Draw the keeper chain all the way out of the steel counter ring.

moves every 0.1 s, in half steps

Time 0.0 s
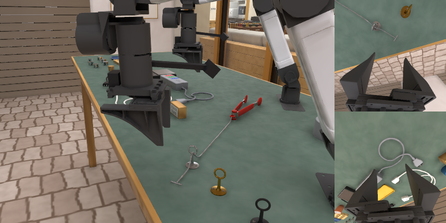C520 R530556517504600499479500402075 L499559372502600500479501402075

L500500500500500500495
L504502506498490502500
L512504514496476506489
L522508524494456512500
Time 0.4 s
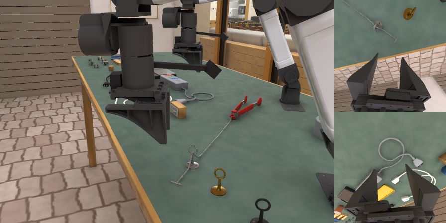C520 R530556517504600499479500402075 L499559373501600499485499401059

L532510536492438518489
L536510544490426522500
L540512546490420524489
L540514544488420524500
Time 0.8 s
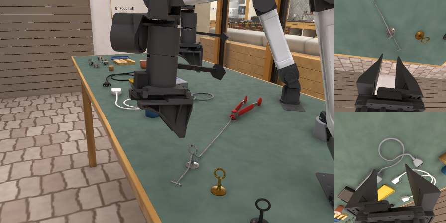C520 R530556517504600499479500402075 L506561381491599491530494405037

L540514544488420522489
L540514544488420522500
L540514544488420524495
L536512538490430522500
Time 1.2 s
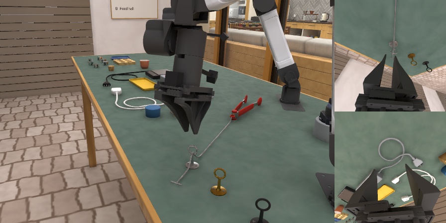C520 R530556517504600499479500402075 L514564390485596476578496437021

L530508530492444518500
L520504518494464512500
L510502506496482506500
hold
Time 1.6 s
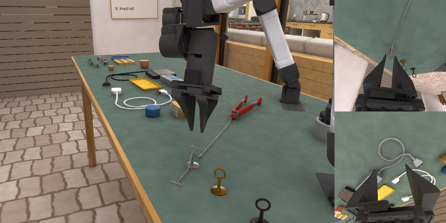C520 R530556517504600499479500402075 L517565394485594470589500455021

hold
L504504498
L510528500
L512552500
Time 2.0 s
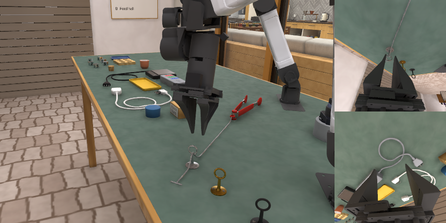C520 R530556517504600499479500402075 L518568394485594469590500456021

L512566500
L508566500
L504554500
L502540498500500500497
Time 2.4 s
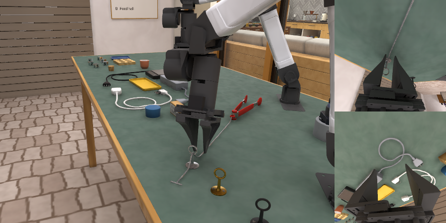C520 R530556517504600499479500402075 L519579394485594469590500456021

L500526498500500500497
L502518500500500500497
L502512500
L500508498498500500497
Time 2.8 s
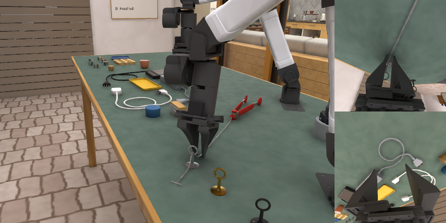C520 R530556517504600499479500402075 L519581394485594470590500456013

hold
L500506500500500500497
hold
L500506500500500500497
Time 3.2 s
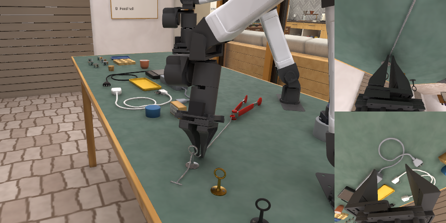C520 R530556517504600499479500402075 L519581394485594470590500455009

hold
L500508502500500500497
hold
L496500506502496500500
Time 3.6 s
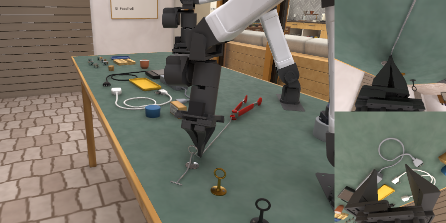C520 R530556517504600499479500402075 L519581394485594470590500455000

L490490514504492498500
L480474528510486498500
L474458542514482498500
L468452548516480496500
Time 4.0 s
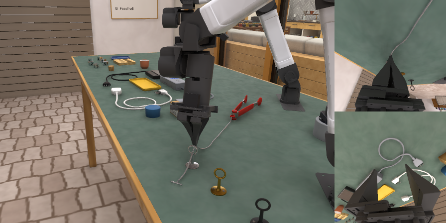C520 R530556517504600499479500402075 L516576399489596474593501464000

L462454548516484494500
L458460548514490494500
L456462550512494494500
L458466548512496494500
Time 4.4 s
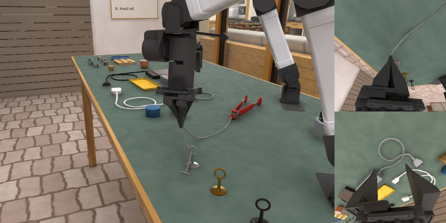C520 R530556517504600499479500402075 L508568409493598482595501469000

L460470544512496494500
L466474536512496494500
L470478532512496494500
L474482530512496494500
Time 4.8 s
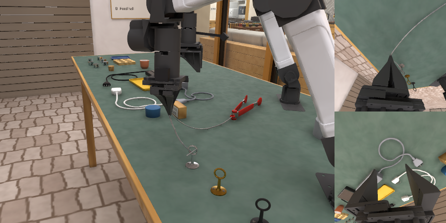C520 R530556517504600499479500402075 L502563415497599490596500472000

L476484528514498494500
L476482528514498496500
L476482528512498496500
L480486522508498496500
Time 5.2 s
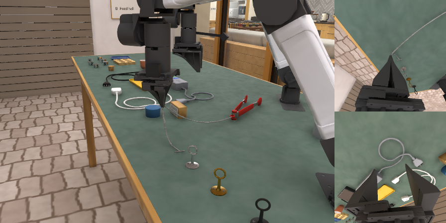C520 R530556517504600499479500402075 L497560421499600499596500473000

hold
hold
hold
hold
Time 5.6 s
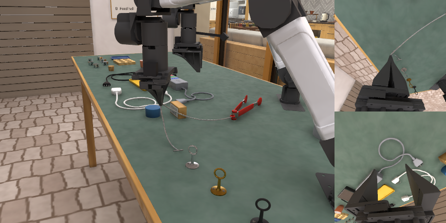C520 R530556517504600499479500402075 L497560421500600499596500473000

hold
hold
hold
L498512504
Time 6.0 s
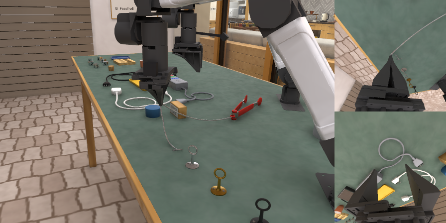C520 R530556517504600499479500402075 L497560421500600499596500473000

L496528510502502500500
L494548516502502500500
L494562522500504498500
L496568526500506498500
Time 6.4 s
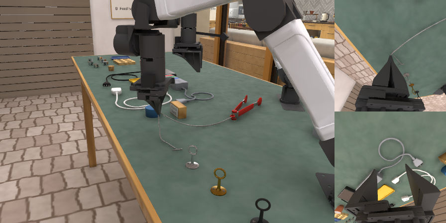C520 R530556517504600499479500402075 L495566424500600500596500472000

L496564526500506498500
L498556520
L498548516500502500500
L502536510
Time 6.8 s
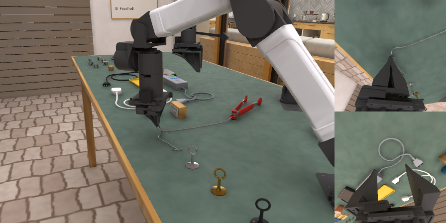C520 R530556517504600499479500402075 L494577428499600500595501469000

L502528508
hold
hold
hold
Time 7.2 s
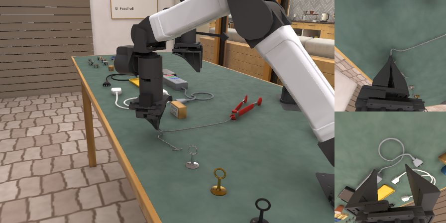C520 R530556517504600499479500402075 L494579429499600500595501469000

L504508500498500498530
L504504502500500498538
L504490504502500500500
L504472506502502502523
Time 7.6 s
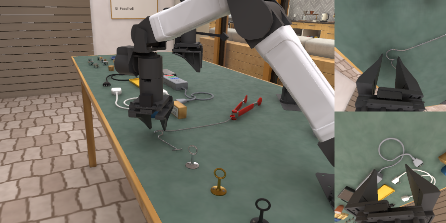C520 R530556517504600499479500402075 L495579429500600500595501469049

L504444508506502506500
L502418514510504510515
L502404516512504514500
L502404516512504512507
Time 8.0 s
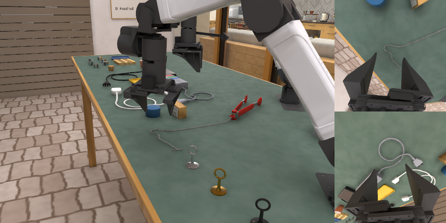C520 R530556517504600499479500402075 L495568430495600504594506468068

L506418514510502510500
L504438510506502506500
L506462506504502504500
hold
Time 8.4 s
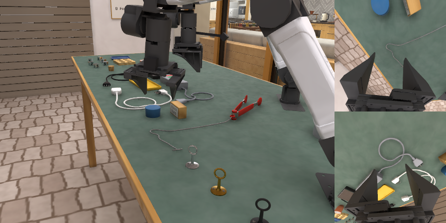C520 R530556517504600499479500402075 L495556432490599509594512467075

hold
hold
hold
hold
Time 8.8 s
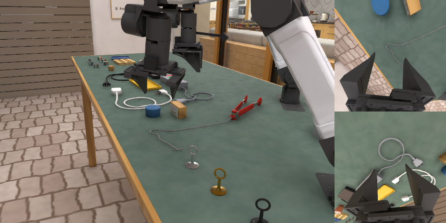C520 R530556517504600499479500402075 L495556432490599509594512467075

hold
hold
hold
hold
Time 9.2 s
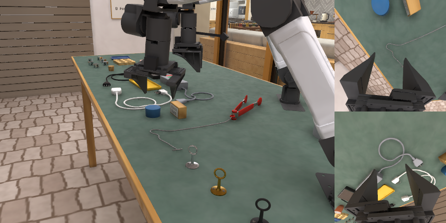C520 R530556517504600499479500402075 L495556432490599509594512467075

done
